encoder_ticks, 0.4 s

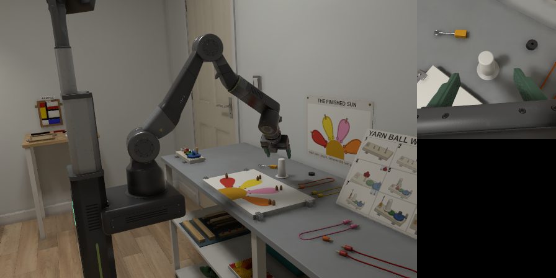R joints 9 46 82 54 37 92, 656 -22 119, 49 41 -77, 64 -77 0, 83. Torso joints 472. Base. Camera -235 -1289 551, 39 89 -22, 91 -41 -6
2148,2566,2976,2659,2469,3089,83,472,0,0,2048

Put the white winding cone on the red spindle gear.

2145,2570,2978,2664,2458,3092,82,472,0,0,2048
